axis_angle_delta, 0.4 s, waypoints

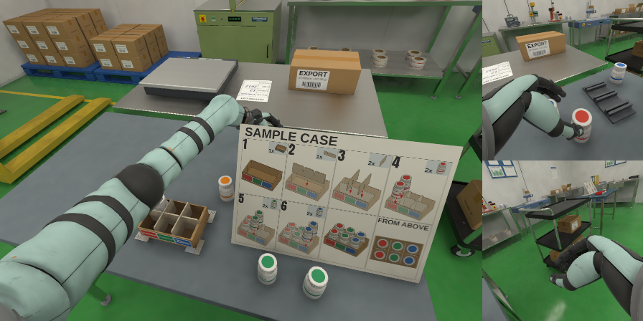R 535 -365 170, 76 31 -57, 38 -92 0, 14, tips 12 26 104, 18 53 106, 4 52 105. L 718 141 113, -3 -64 -77, -100 4 0, 55, tips 13 -6 105, 18 -73 105, 3 -74 106. Base. Head 20 36. Camera 155 29 569, 66 28 -70, 34 -94 -5

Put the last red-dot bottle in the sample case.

right position: 0.0 0.0 0.0; rotation: -0.99 -0.01 0.10 0.1; gripper: 1.4; thumb: 0.0 0.0 0.0; middle: 0.0 0.0 0.0
left position: -0.1 -1.5 -2.3; rotation: -0.87 -0.38 0.31 0.4; gripper: 5.6; thumb: 0.0 0.0 0.0; index: 0.0 0.0 0.0; middle: 0.0 0.0 0.0
base: 0.0 0.0 0.0
